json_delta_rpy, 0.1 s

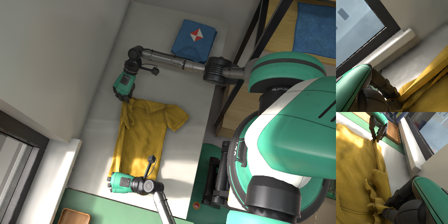R 530 -209 70, 3 15 -99, 28 95 15, 0, tips 19 42 124, 22 57 127, 4 47 125, -13 47 121, -28 49 109. L 484 134 28, 37 2 -93, -93 -7 -37, 0, tips 15 -38 125, 22 -52 126, 6 -51 126, -13 -47 122, -27 -49 110. Base. Camera 247 195 1199, 8 -32 -94, -97 -24 0

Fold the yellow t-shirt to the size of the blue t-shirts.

{"right": {"position": {"x": 4.1, "y": -0.7, "z": -5.6}, "rotation": {"roll": 0.0, "pitch": -0.2, "yaw": -0.4}}}
